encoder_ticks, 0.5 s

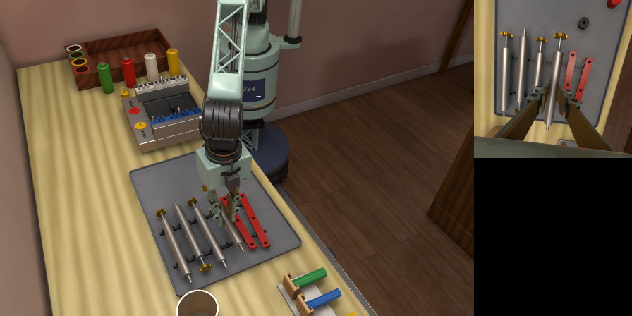R joints 12 53 70 0 57 149, 978 -199 82, 0 0 -100, -33 94 -1, 25. Torso joints 34. Base. Camera 1701 -249 980, -73 8 -68, 11 99 0
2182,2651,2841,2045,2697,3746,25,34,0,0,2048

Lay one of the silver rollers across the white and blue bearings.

2206,2540,2977,2051,2678,3724,14,34,0,0,2048
